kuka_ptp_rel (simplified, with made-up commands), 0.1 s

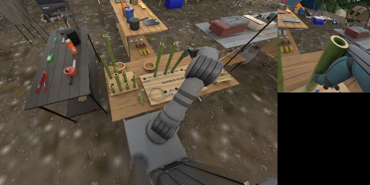R joints 55 31 4 86 59 27 -37, 508 -387 251, 49 25 -84, 61 -78 12, 21, tips 13 22 104, 18 54 106, 4 55 105. Torso joints 494. Base. Head -17 59. Camera 5 138 731, 50 -15 -86, -29 -96 0

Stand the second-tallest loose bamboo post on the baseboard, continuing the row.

PTP_REL {A1 0.75, A2 0.09, A3 1.10, A4 0.65, A5 1.43, A6 -0.96, A7 -2.01}
GRIP(6.0)
